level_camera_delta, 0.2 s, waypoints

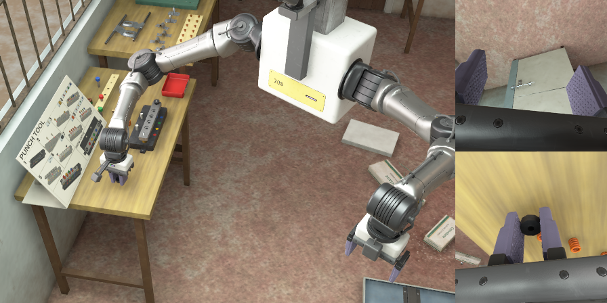R -331 1377 1277, -1 100 0, -94 -1 33, 22. L 332 991 694, 0 100 0, 78 0 -62, 94. Base. Camera 1428, 2 70 72, 100 -2 0

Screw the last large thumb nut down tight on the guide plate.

R514483547500500500479 L500500500 B500500500
